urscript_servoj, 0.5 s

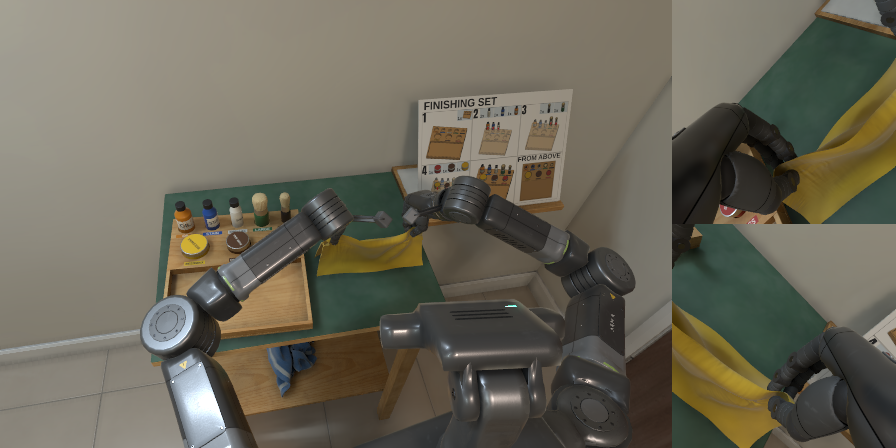R joints 89 51 -60 110 60 -89 49, 557 -220 97, 1 0 -100, 100 5 1, 0, tips 16 39 122, 23 52 125, 6 51 123, -10 43 56, -22 42 51. L joints 99 15 -73 89 58 -82 50, 585 -39 96, 1 -1 -100, -93 36 -1, 0, tips 17 -41 122, 23 -55 125, 6 -55 124, -10 -43 56, -22 -42 51. Torso joints 166. Base. Camera 19 189 842, 61 -25 -75, -32 -94 5
servoj([1.5512, 0.8816, -1.0403, 1.9240, 1.0503, -1.5474, 0.8549]) # right
rq_move(255) # right
set_thumb([0.016, 0.039, 0.122]) # right
set_index([0.023, 0.052, 0.125]) # right
set_middle([0.006, 0.051, 0.123]) # right
set_ring([-0.010, 0.043, 0.056]) # right
set_little([-0.022, 0.042, 0.051]) # right
servoj([1.7224, 0.2567, -1.2757, 1.5462, 1.0186, -1.4295, 0.8708]) # left
rq_move(255) # left
set_thumb([0.017, -0.041, 0.122]) # left
set_index([0.023, -0.055, 0.125]) # left
set_middle([0.006, -0.055, 0.124]) # left
set_ring([-0.010, -0.043, 0.056]) # left
set_little([-0.022, -0.042, 0.051]) # left
set_torso([0.166])
set_base([0.000, 0.000, 0.0000])

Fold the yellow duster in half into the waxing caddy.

servoj([1.6974, 0.7212, -1.0191, 1.8585, 1.0347, -1.6610, 0.8985]) # right
set_thumb([0.017, 0.050, 0.118]) # right
set_index([0.022, 0.044, 0.122]) # right
set_middle([0.005, 0.048, 0.122]) # right
servoj([1.8121, 0.3626, -1.1918, 1.5705, 1.0873, -1.4570, 0.7822]) # left
rq_move(253) # left
set_thumb([0.017, -0.052, 0.118]) # left
set_index([0.022, -0.049, 0.122]) # left
set_middle([0.006, -0.048, 0.121]) # left
set_ring([-0.011, -0.042, 0.056]) # left
set_little([-0.021, -0.041, 0.051]) # left
set_base([0.000, 0.000, 0.0001])
